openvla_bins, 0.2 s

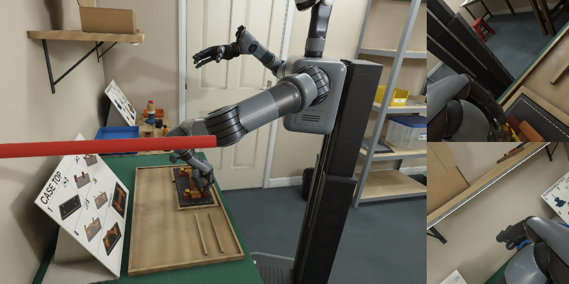R -29 -352 1131, -52 64 -56, -82 -21 53, 96, tips 17 -13 122, 29 106 123, 6 107 125, -18 107 121. L -46 179 1043, -5 92 38, -100 -5 1, 6, tips 17 -37 124, 25 -60 125, 6 -59 125, -13 -40 64. Base. Camera 1440, 5 -92 -38

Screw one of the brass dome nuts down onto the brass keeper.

128 128 128 128 128 128 255 128 128 128 128 128 128 128 128 128 128 128 128 128 127 129 124 207 159 0 128 129 128 128 129 128 128 128 128 128 127 127 128 128 128
